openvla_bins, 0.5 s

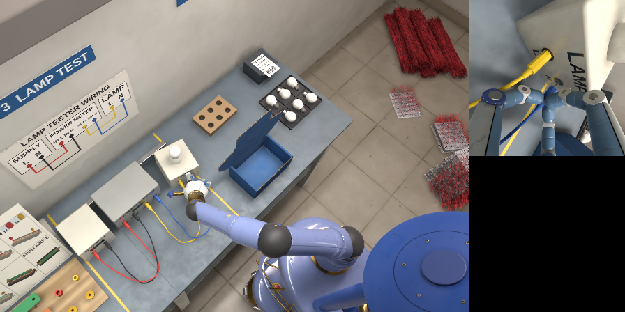R -156 100 1494, -12 -33 94, 51 -83 -23, 6, tips 0 -14 133, 6 3 129, -10 8 134. Base. Camera 1437, 7 -44 -90

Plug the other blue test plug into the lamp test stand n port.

126 126 130 128 128 128 0 128 129 128 127 127 128 130 127 127 128 128 128
